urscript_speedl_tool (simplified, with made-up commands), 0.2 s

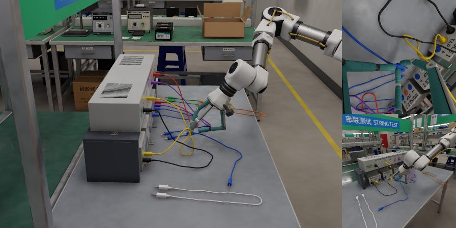R 79 625 1267, -57 82 5, -82 -57 7, 12, tips 0 -16 168, 10 3 196, -10 3 196. Base. Camera 1460, 0 40 92, 100 0 0

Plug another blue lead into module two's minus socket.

speedl(in_tool([0.053, 0.146, 0.150, 0.00, 0.04, -0.07]), a=5)
rq_move(255)
set_thumb([0.000, 0.000, 0.000])
set_index([0.000, 0.000, 0.000])
set_middle([0.000, 0.000, 0.000])
set_base([0.000, 0.000, 0.00])
